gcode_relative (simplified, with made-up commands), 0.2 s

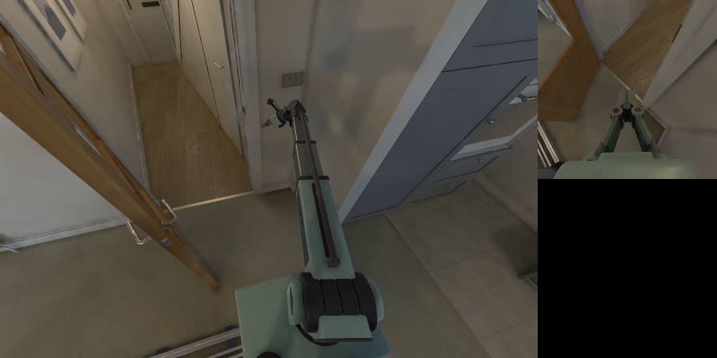R 923 -57 1051, 52 58 -62, 75 -67 0, 0. Base. Head -15 51. Camera 29 151 1699, 61 -16 -78, -26 -97 0

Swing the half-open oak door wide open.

G91 G1 X-30.7 Y45.2 Z-14.4 A0.3 B-0.2 C8.2 S0.2
